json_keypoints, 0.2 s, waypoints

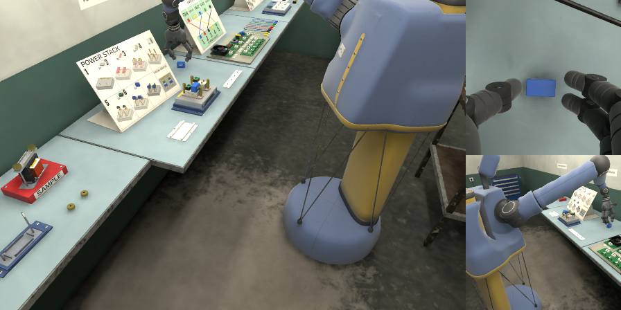R 834 -528 882, -10 -30 -95, -98 17 5, 49, tips 0 -37 177, 15 34 178, -15 35 178. Base. Camera 751 1184 1579, -10 -77 -63, -99 11 3
{"arm": {"points": [845.6, -491.5, 995.5, 867.7, -533.3, 880.0, 799.9, -521.8, 883.3], "thumb": [0.0, -36.8, 176.6], "index": [15.2, 34.5, 178.3], "middle": [-15.2, 34.6, 178.1]}, "base": [0.0, 0.0, 0.000]}

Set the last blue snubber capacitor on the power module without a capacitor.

{"arm": {"points": [845.4, -489.7, 988.5, 869.0, -532.1, 873.5, 800.7, -521.1, 876.2], "thumb": [0.0, -37.3, 177.4], "index": [15.2, 34.6, 178.3], "middle": [-15.2, 34.2, 178.1]}, "base": [0.1, 0.1, 0.000]}
